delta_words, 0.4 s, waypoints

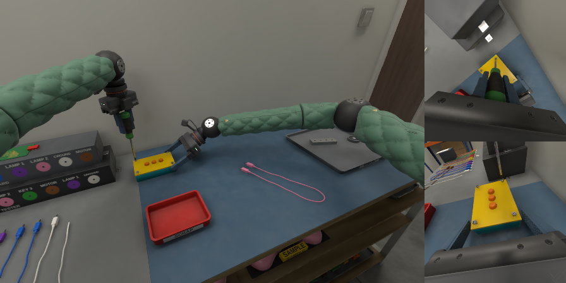R -184 455 645, -81 47 -35, -39 0 92, 110. L -315 302 626, 0 100 0, 51 0 86, 29. Base. Camera 487, -2 51 86, 100 4 0

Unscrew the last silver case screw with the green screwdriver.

R right 1 up 1 close 8 L left 5 up 1 near 3 cw 52 close 19 B500500500
